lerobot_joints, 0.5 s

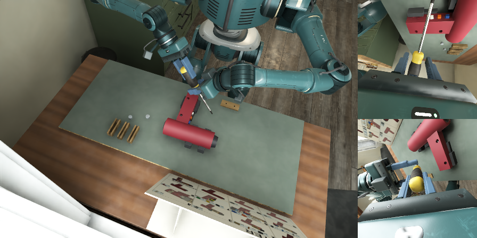R joints 92 53 -83 123 -84 52 89, 420 -52 209, 23 66 -71, -23 -67 -70, 28. L joints 83 30 -77 95 -65 71 -48, 433 -18 177, -21 -63 -74, 95 -32 0, 44. Torso joints 345. Base. Camera 973 99 839, -51 -16 -85, -36 93 3
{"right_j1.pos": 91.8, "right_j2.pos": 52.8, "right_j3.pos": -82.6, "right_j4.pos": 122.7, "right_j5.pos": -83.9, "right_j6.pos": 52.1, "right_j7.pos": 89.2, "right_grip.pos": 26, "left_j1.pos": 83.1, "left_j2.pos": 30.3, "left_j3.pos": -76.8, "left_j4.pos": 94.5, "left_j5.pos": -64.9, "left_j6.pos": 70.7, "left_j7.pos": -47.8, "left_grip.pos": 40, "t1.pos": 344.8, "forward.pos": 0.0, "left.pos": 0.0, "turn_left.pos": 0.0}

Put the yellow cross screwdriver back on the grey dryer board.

{"right_j1.pos": 91.8, "right_j2.pos": 52.9, "right_j3.pos": -82.6, "right_j4.pos": 122.8, "right_j5.pos": -83.8, "right_j6.pos": 52.0, "right_j7.pos": 89.2, "right_grip.pos": 17, "left_j1.pos": 83.2, "left_j2.pos": 30.4, "left_j3.pos": -76.7, "left_j4.pos": 94.6, "left_j5.pos": -64.8, "left_j6.pos": 70.8, "left_j7.pos": -47.8, "left_grip.pos": 17, "t1.pos": 344.8, "forward.pos": 0.0, "left.pos": 0.2, "turn_left.pos": 0.0}
